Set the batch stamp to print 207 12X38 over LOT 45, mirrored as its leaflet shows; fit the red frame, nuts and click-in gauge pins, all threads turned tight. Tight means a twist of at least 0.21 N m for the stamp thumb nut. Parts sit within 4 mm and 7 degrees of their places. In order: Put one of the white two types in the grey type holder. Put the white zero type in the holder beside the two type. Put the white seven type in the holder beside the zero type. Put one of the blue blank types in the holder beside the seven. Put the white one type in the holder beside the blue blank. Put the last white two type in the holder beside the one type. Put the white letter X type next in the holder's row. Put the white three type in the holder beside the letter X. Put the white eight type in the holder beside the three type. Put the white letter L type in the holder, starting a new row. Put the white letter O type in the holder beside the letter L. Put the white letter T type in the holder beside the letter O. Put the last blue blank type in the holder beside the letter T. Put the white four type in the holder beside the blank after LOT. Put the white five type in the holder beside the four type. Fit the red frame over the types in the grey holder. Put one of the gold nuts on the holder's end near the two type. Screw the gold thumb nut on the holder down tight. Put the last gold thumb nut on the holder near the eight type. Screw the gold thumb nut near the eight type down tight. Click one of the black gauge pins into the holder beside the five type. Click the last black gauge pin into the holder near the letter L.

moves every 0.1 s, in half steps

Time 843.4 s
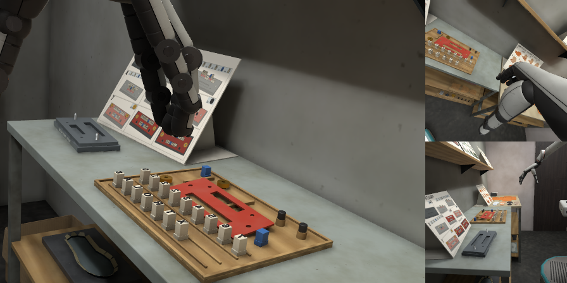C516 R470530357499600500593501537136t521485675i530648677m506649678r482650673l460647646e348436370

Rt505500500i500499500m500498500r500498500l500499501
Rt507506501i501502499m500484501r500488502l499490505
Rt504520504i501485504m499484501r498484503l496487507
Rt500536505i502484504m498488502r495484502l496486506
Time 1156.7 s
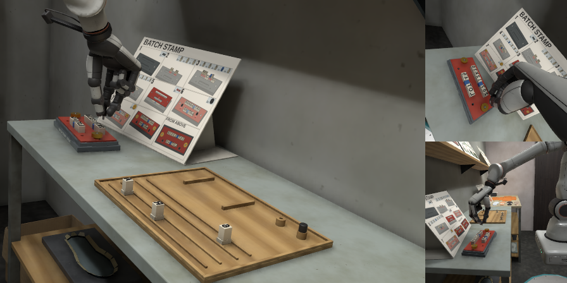C516 R435576553497600491543509590004t521555676i534580678m509579677r486561579l469560572e352474465

R405504587
R407506586
R412512580
R427520566
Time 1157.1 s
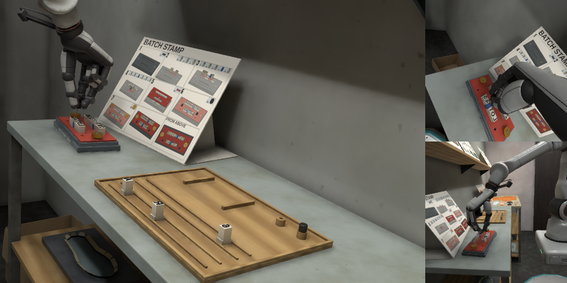C516 R415578572498600491543509590004t521555676i534580678m509579677r486561579l469560572e354474464

R460532539
R485536516504500504500
R497520503
R501504499
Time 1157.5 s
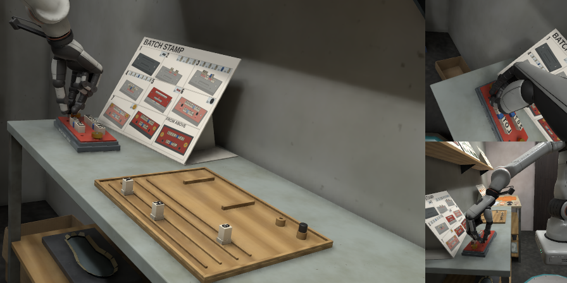C516 R409584577497600492543509590004t521555676i534580678m509579677r486561579l469560572e356474468

Rt500506499m500497499
Rt499504499i499496499m500498499
hold
Rt500505498
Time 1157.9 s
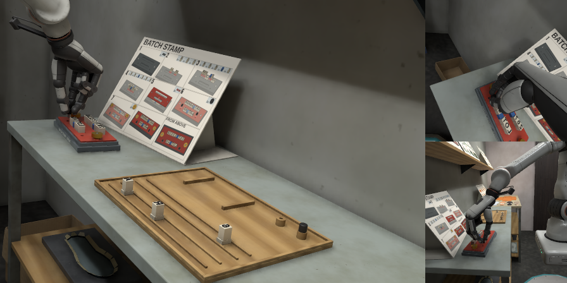C516 R409584577496600493543508590004t521554676i534579678m509580678r486561579l469560572e356474468

R503500497i499497499r500500501
R504500496
hold
hold
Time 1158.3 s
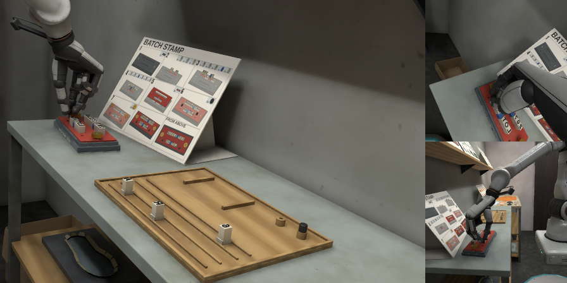C516 R410584577496600493543508590004t521554676i534579678m509580677r486561580l469560572e356474468

R500500500
R496504502
R492508503
R494508503
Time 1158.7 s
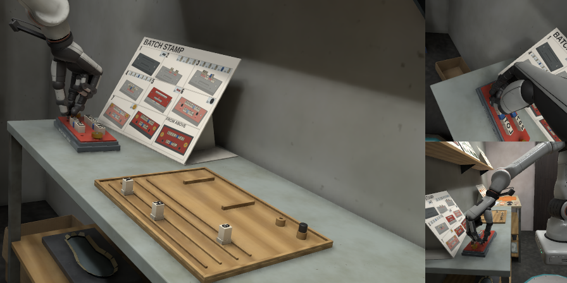C516 R409585578496600493543508590004t521554676i534579678m509580677r486561580l469560572e356474468

R497508500
R500508497
R500506497
R501504501
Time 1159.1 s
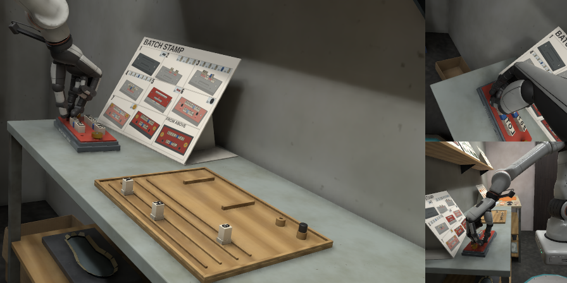C516 R408587578496600493543508590004t520554676i534579678m509580677r486561580l469560572e357474469

hold
R499502501t502506499m500497499
R497500500t502507499i499496499r500500499
R497500497t502508498m500496498
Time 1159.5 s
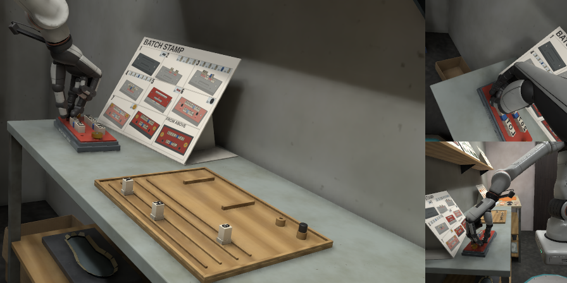C516 R408587578496600493543508590004t521554676i534579678m509580677r486561580l469560572e357474469

R497502494i499495498
R500502494
R503502494
R504502496
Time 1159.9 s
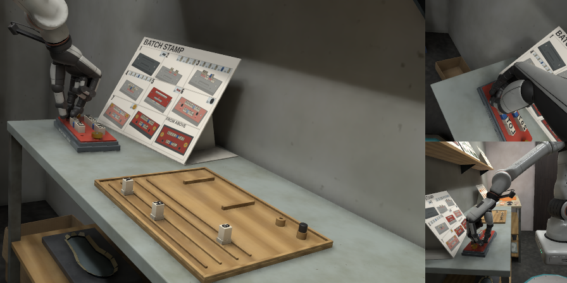C516 R408587577496600493543508590004t521554676i534579678m509579677r486561580l469560572e357474469

R506502497
R506502500
R504502501
R502502504
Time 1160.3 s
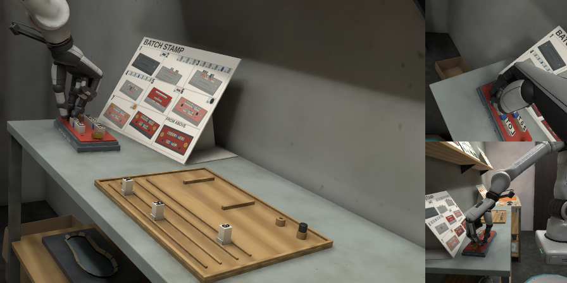C516 R409587578496600493543508590004t521554676i534579678m509579677r486561580l469560572e357474469

R500502503
R499502499
R498504496501500499500
hold
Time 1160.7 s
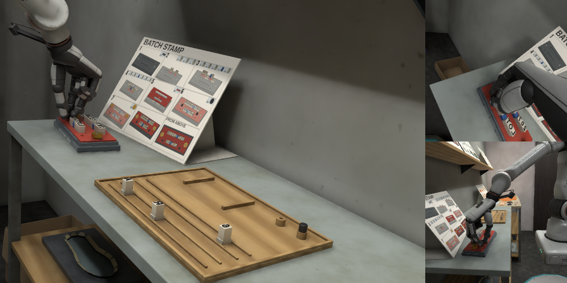C516 R408587578497600493543508590003t521554676i534579678m509579677r486561580l469560572e357474469

hold
hold
R500506497
R498508496
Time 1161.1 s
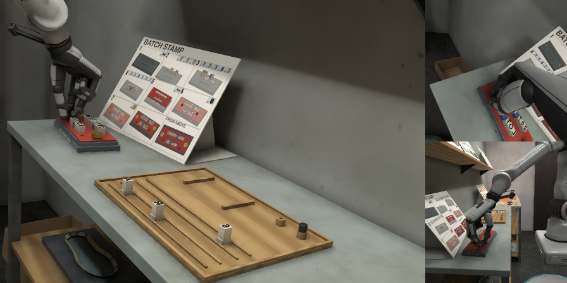C516 R408588578497600493543507590003t521554676i534579678m509579677r486561580l469560572e357474469

R498514496
R500518497
R500516497
Rm500498500
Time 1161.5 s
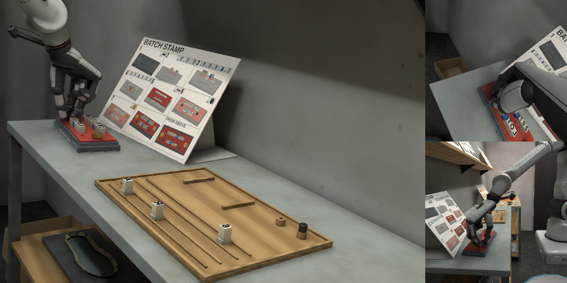C516 R408589578497600494543507590003t521554676i533578677m509578676r486561580l469560572e357474469

R498508496
R498502496
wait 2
Rt500507498i500497499
Rt500502500i500499500m500499500
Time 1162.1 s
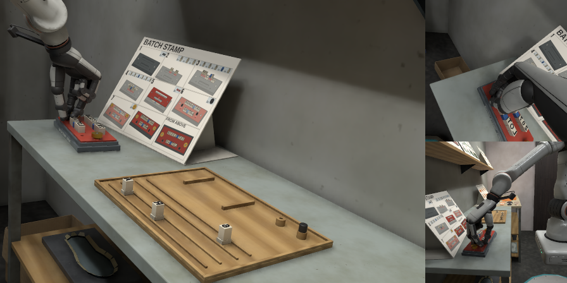C516 R408589578497600494543507590004t521554676i534579677m509579677r486561580l469560572e357474469

Rt500499500i500501500m500501500
Rt500499500i499502500m500502500
Rt500498500i500502500m500502500
Rt500498500i500503500m500503500
Rt500498500i500503500m500504501
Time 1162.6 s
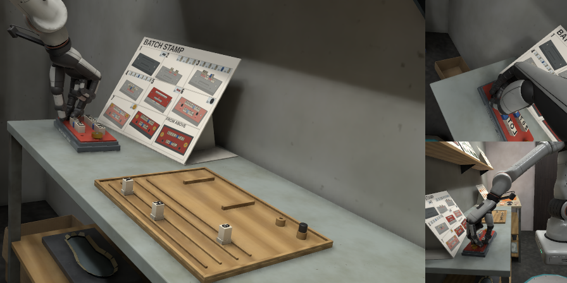C516 R408589577497600493543507590008t521551676i534581677m509580676r486561580l469560572e357474469

Ri500503500
R501500499i500503500m500504501
R501490499
R500478500i500502501m501504502
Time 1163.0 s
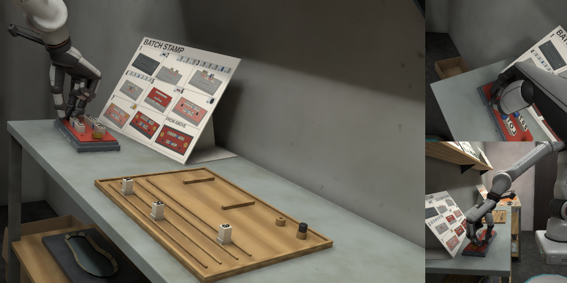C516 R408588577497600493543507590013t521550676i534584677m509584677r486561580l469560572e357474469

R501474499t500499500i500500501m500501501r500499502l501498503
R503478497r500495505l500498505
R503488497t500498500r500497508l501497508
Rr500499505
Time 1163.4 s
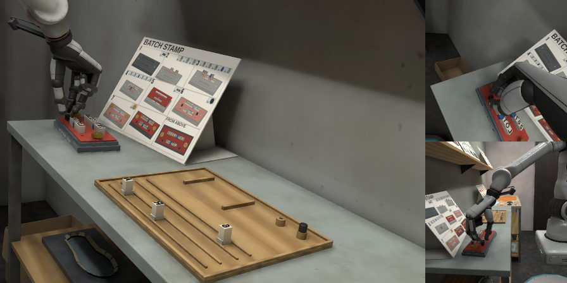C516 R408584577497600493543507590014t521549676i534584678m509585678r486557587l469556579e356474467

Rr500500503l500500504
R499498499r500500503l500500502
Ri500501500l500500502
Rt500502500i500497500m500497500r500500505l501499503
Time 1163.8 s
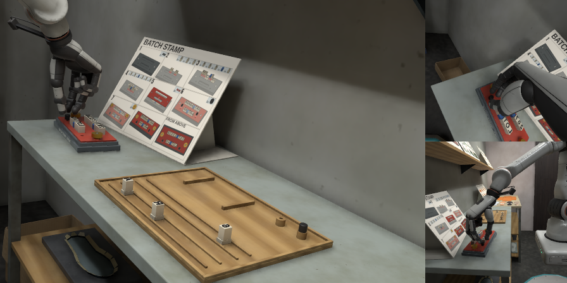C516 R408584577497600493543508590015t521548676i534584678m509585678r486557590l469556582e356474467

Rt500504500i500495500m500495500
Rt500504500i500495500m500495500
Rt500504500i500494500m500495500
Rt500504500i500494500m500495500
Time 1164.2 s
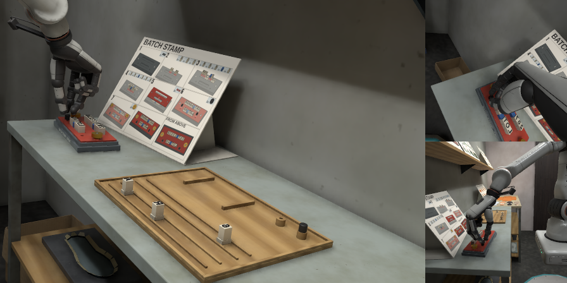C516 R408584577497600493543508590003t521553676i534577678m509578678r486557593l470555584e356474467

Rt500504500i500495500m500495500
R501500499t500504500m500496500
R500504497t500504500
R499508499t500503499i499497499m500498499
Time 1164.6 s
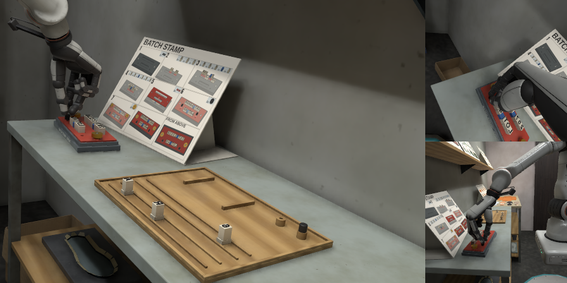C516 R408585577497600493543508590000t521558677i534574678m509574678r486557593l470555584e356474467

R499512499t501513495i498492497m500493496r500501497l500501498
R499514499t503525489i497487494m499487493r500500496l501501496
R500516497i497487495r500500496
R500522497497500500500t503522492i497490496m499490496r500500496l501501496
